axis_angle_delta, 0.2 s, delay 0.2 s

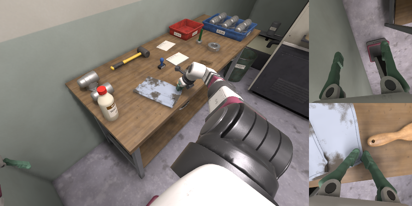R 427 -616 17, 41 -13 -91, -30 -95 0, 8. L 562 213 67, 0 0 -100, 0 -100 0, 100. Camera 103 -53 626, 44 -47 -77, -72 -69 0

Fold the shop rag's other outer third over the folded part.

right position: 0.0 0.4 -0.4; gripper: 0.0
left position: 0.0 -0.2 0.0; rotation: 1.00 -0.01 -0.02 0.1
